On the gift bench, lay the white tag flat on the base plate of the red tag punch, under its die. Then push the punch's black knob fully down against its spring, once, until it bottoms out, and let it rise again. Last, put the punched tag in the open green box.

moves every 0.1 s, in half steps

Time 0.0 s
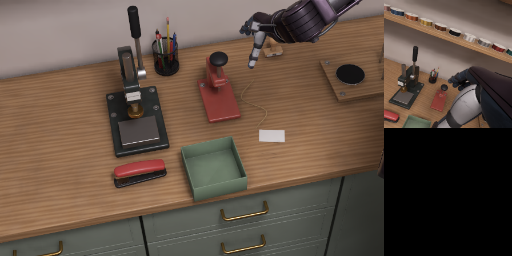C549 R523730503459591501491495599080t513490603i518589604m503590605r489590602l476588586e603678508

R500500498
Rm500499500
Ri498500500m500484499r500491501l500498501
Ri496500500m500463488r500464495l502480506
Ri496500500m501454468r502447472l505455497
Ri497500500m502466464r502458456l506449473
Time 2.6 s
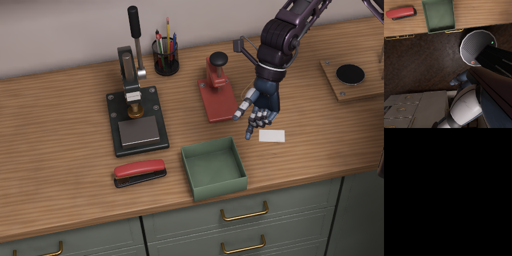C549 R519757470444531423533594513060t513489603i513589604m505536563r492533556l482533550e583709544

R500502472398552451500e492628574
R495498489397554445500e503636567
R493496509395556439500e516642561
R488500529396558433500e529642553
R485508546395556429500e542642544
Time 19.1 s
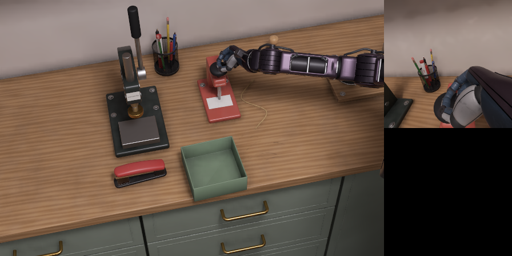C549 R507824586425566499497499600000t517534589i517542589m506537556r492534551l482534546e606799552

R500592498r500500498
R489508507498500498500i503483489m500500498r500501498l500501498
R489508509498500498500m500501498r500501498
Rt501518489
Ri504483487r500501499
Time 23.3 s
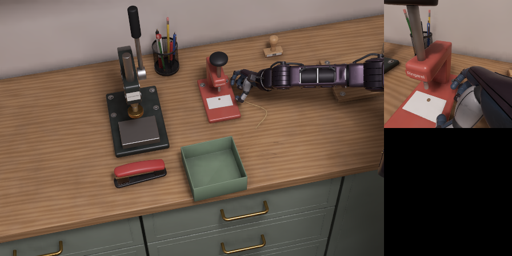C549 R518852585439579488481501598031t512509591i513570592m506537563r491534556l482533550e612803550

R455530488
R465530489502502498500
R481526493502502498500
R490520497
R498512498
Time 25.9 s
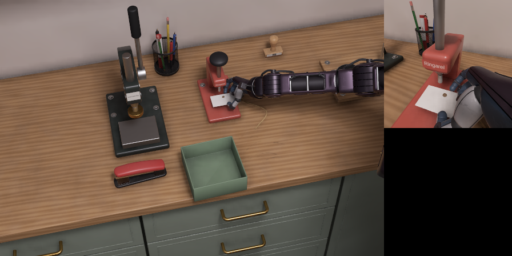C549 R515855582440579489482500598025t513513591i513565592m506538553r492534549l482534544e609804548

R558452458499480508500t500505499i501494499r500501499
R545456454499470506500t500506498
R528464456497462504500t500507498i501493498r500501499
R514474458498460502500
R506478460500458502500i501492497r500501499
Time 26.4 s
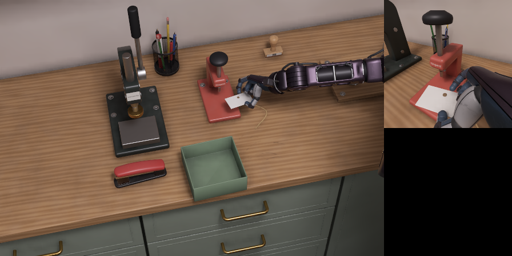C549 R525845571441576473459500591025t513514591i513566592m506538553r492535547l482535543e626800556

R500480458500458500500
R492484454502458500500
R483490449504458499500e478458527
R476494444506458499500e462458525
R471496445506460497500e455460520
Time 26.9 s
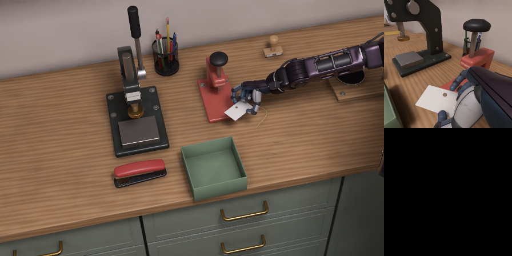C549 R522842559454577456430498571025t513514591i513566592m506538553r492536547l482535543e624791563

R470498443506460497500
R470498443506460497500
R470498441506458497500t500505499i501493498
R472498443506460497500t500506499i501492498
R472498443506460497500
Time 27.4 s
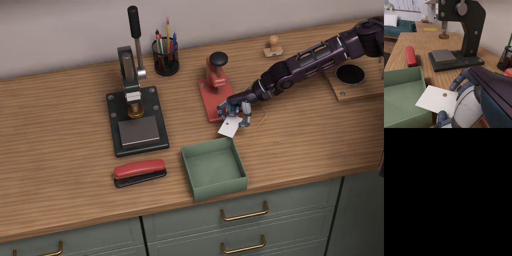C549 R515843545473581448410497542025t513513591i513565592m506538553r492536547l482535543e609780565

R470498443506462497500t500507498
R470496441506460497500
R472496438506460499500t500505499i500495499
R472496438506458499500t500503499i500496499m500500501r500500501
R470498439506460497500m500500502l500500501
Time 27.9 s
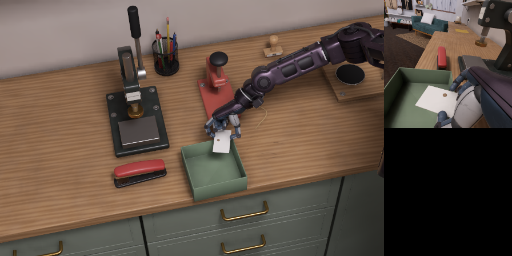C549 R509842531493584447401498510025t513513591i513565592m506538553r492536547l482535543e596782559

R468498441506460497500r500499502
R470498443506462499500t500504499i501495499
R475498448506466499500t500503499i501496499
R482498459506474499500t500504499i501495498
R488498470504482499500t500503499i500496499m500499501
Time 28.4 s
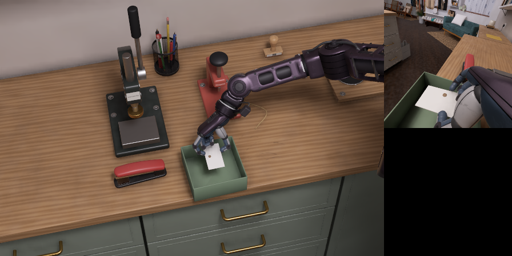C549 R502842519510587451402500480025t513513591i514565592m506538555r492535549l482535544e583784547

R493498481502490500500l501499501
R497498492502496500500
Rr500500501
hold
R501500496500500500500
hold
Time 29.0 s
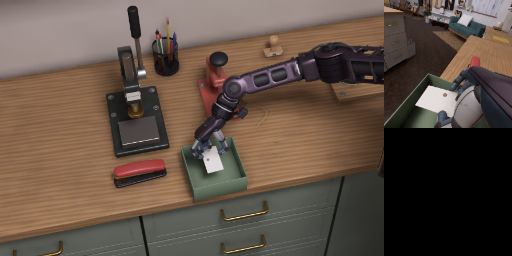C549 R501842517512587453403500475025t513513591i513565592m506537556r492535550l482534545e581784544

hold
R503510494504500501500
R505522493510500503500
R506540489516500504500e501506496
R506554487520500505500
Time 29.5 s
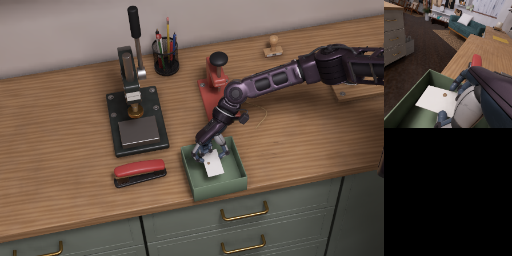C549 R502847516511590458403500475025t513513591i513565592m506537556r492535550l482534545e581785544

R504560488518500504500
R503560492512500504500
R503548496508500503500
R501536496
R500526498
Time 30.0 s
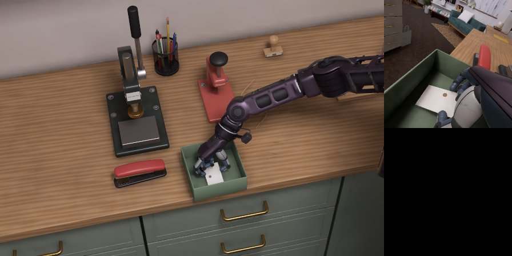C549 R502860515509594466403500475025t513513591i513565592m506537556r492535550l482534545e580790538

R500522498
R500512498
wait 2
Rt500502499i501497499
Rt500501500i500499500
Rt500499500i500501500
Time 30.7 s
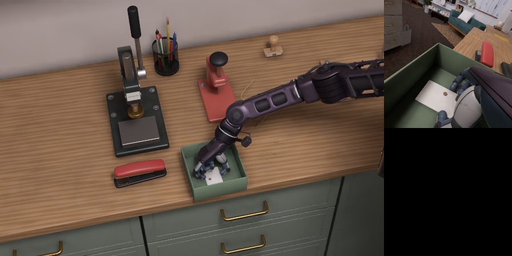C549 R502863515509594466403500475025t514513591i513566592m506537556r492535550l482534545e579792535

Rt498497500i499503500
Rt499496501i499504500
Rt499497501
hold
Rt500498500
R502500498
R502486498
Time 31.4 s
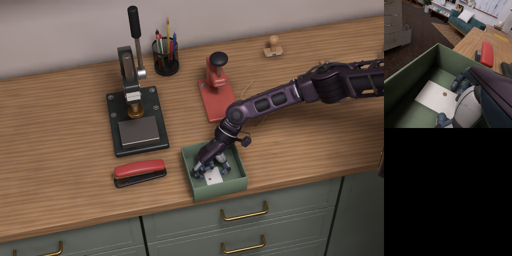C549 R502863515509594467403500475030t513511591i513569592m506537556r492535550l482534545e579792535

R502468498t499498500
R500444500494500499500t500499500m500500502r500500502l500500501
R500424502488500496500m500500504r500499504l500499502e506462543
R496408516479500493500m500500505l500498502e503458539
R492398529473500492500l500499502e496460528
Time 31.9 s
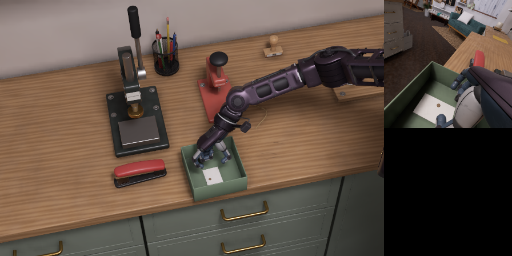C549 R502848516511591460403500475031t513509591i513569592m506537559r492534553l482533547e581785544

R489404537469500492500m500500503r500500502e490468513
R491418535471500494500l500500501
R494442525477498495500l500500501
R496458516484498496500l500501502
R497478506492500497500
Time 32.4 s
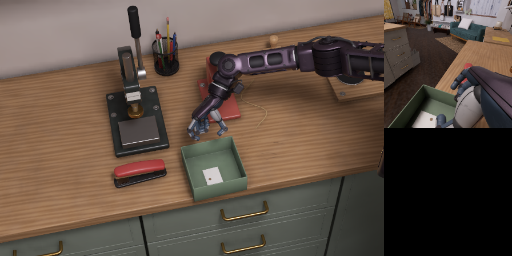C549 R500830524516579441403500474031t513509591i513569592m506537562r492534555l482532549e578779545

hold
hold
hold
hold
hold
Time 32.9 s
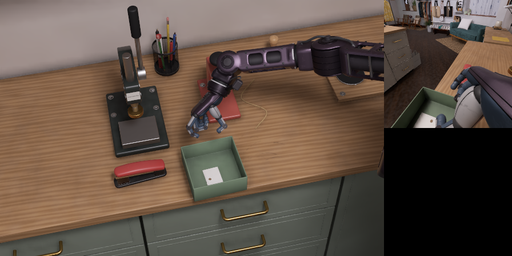C549 R500829524516579440403500475031t513509591i513569592m506537562r492534555l482533550e577778545

hold
hold
hold
hold
hold
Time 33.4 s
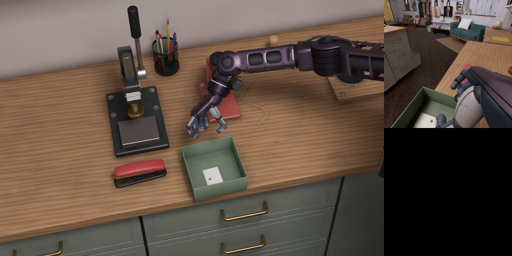C549 R500829524516579440403500475031t513509591i513569592m506537562r492534555l482533550e577778545

done
